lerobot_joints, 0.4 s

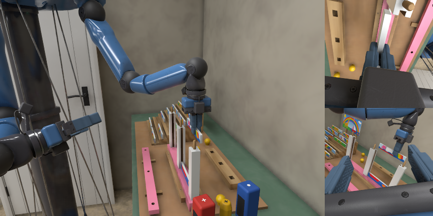R joints 26 -8 104 96 -104 69, 403 -135 374, 21 98 7, 85 -22 48, 94. L joints -5 30 79 0 -109 -45, 607 165 278, 1 0 -100, -77 -63 -1, 8. Torso joints 841. Base. Camera 873 -495 581, -50 81 -29, 86 52 -3
{"right_j1.pos": 26.4, "right_j2.pos": -7.6, "right_j3.pos": 104.0, "right_j4.pos": 95.7, "right_j5.pos": -103.8, "right_j6.pos": 69.0, "right_grip.pos": 100, "left_j1.pos": -5.4, "left_j2.pos": 30.1, "left_j3.pos": 79.4, "left_j4.pos": 0.1, "left_j5.pos": -108.8, "left_j6.pos": -45.3, "left_grip.pos": 8, "t1.pos": 841.2, "forward.pos": 0.0, "left.pos": 0.0, "turn_left.pos": 0.0}

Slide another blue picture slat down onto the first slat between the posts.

{"right_j1.pos": 26.3, "right_j2.pos": -7.6, "right_j3.pos": 103.9, "right_j4.pos": 95.7, "right_j5.pos": -103.7, "right_j6.pos": 68.9, "right_grip.pos": 100, "left_j1.pos": -7.5, "left_j2.pos": 27.3, "left_j3.pos": 82.4, "left_j4.pos": 0.3, "left_j5.pos": -109.4, "left_j6.pos": -43.2, "left_grip.pos": 0, "t1.pos": 841.3, "forward.pos": 0.1, "left.pos": 0.0, "turn_left.pos": 0.0}
